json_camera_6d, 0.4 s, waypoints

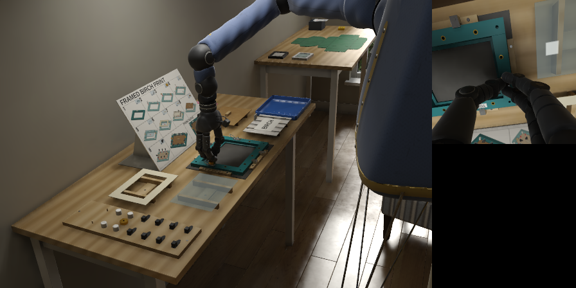R -14 41 1601, 7 90 43, -64 37 -68, 0, tips 0 -8 176, 15 4 177, -15 5 177. Base. Camera 773, -6 -90 -43
{"arm": {"position": [-0.014, 0.041, 1.601], "rotation": [0.769, 0.223, -0.599, -0.635, 0.369, -0.678], "gripper": 0.000, "thumb": [0.000, -0.008, 0.176], "index": [0.015, 0.004, 0.177], "middle": [-0.015, 0.005, 0.177]}, "base": [0.000, 0.000, 0.000]}

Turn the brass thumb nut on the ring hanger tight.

{"arm": {"position": [-0.011, 0.045, 1.600], "rotation": [0.100, 0.419, -0.903, -0.992, 0.110, -0.059], "gripper": 0.000, "thumb": [0.000, -0.006, 0.175], "index": [0.015, 0.005, 0.178], "middle": [-0.015, 0.005, 0.177]}, "base": [0.000, 0.000, 0.000]}
